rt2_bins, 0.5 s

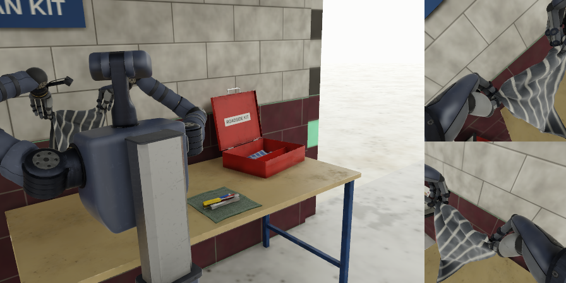R 573 -137 479, 23 38 -90, 95 11 29, 0, tips 16 40 125, 22 48 125, 8 48 126, -13 47 121, -28 49 109. L 590 62 481, 28 -9 -96, -92 27 -30, 0, tips 17 -45 122, 21 -59 126, 4 -56 124, -12 -52 122, -28 -54 109. Base. Camera -832 429 697, 74 -62 -25, -65 -76 -4

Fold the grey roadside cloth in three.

0 136 127 127 128 127 128 255 128 128 128 128 128 128 128 128 128 128 128 128 128 128 128 136 127 128 128 127 128 255 128 128 128 128 128 128 128 128 128 128 128 128 128 128 128 128 128 128
